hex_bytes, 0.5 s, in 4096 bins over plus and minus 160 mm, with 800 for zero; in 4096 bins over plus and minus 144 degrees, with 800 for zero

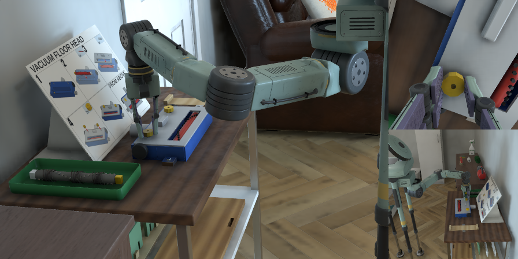R -171 627 1549, 0 100 0, 99 0 14, 25. Base. Camera 696, -3 38 92, 100 8 0

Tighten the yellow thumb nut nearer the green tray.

8058098027FF801B59FF9800800800
